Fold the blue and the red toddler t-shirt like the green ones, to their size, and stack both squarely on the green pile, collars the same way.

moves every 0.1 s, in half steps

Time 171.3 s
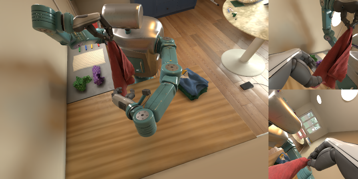C556 R465579365554584494578453542000t514538624i521550625m504545624e406598402 L475624329509552585599501488037t515479624i521427626m504427625e527620343

hold
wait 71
L504504507502498500500
L506508516502494500500
R502498500 L510512525502492500500e577522498
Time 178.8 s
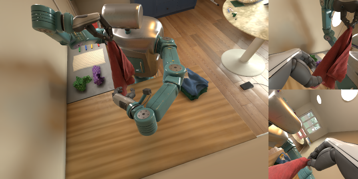C556 R465579365554584494578453542000t514539624i522550626m504545624e406598402 L475625331508552585600501490037t515479624i521427626m504427625e533620343

L510516533502490500500e579528499
L510518535502488499500e574532502
L508516535502488499500e565530506
L504518536502490500500e550532504
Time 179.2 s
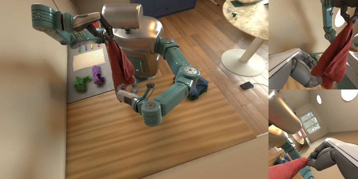C556 R466578365554584494578453542000t514539624i522550626m504545624e406598402 L477628338502550586600500498037t515479624i521427626m504427625e548627343

L500518535502492500500e542532506
L496518534500494500500e532532506
L494518533e520530503
L492518531e512530501
